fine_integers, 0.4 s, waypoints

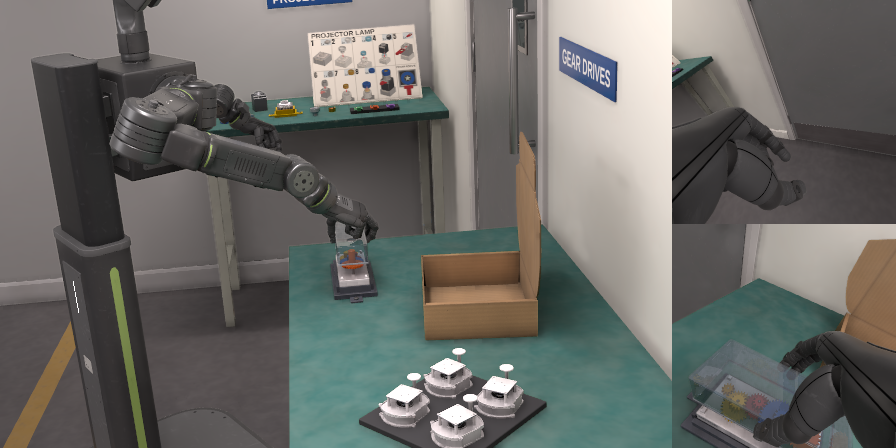R 249 -480 97, 20 33 -92, 86 -52 0, 53, tips 13 6 105, 19 71 105, 5 71 105, -8 35 47, -18 35 43. L 483 201 101, 7 -40 -91, -98 -18 1, 13, tips 13 -21 105, 13 -58 105, 5 -37 62, -9 -34 55, -18 -33 50. Base. Camera -715 -1881 708, 52 79 -32, 82 -57 -7
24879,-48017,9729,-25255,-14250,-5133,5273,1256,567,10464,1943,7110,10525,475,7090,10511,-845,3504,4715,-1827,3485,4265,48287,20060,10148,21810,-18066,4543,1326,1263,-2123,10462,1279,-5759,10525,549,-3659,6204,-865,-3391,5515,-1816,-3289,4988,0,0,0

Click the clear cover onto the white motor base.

24785,-47967,7015,-25264,-14244,-5125,3797,1453,3677,9878,1858,5555,10329,443,5534,10197,-855,3520,4707,-1767,3393,4335,48256,20056,10205,21782,-18076,4526,1402,1360,-2067,10486,1255,-5737,10615,469,-3674,6213,-868,-3382,5475,-1794,-3292,4999,58,-42,-5
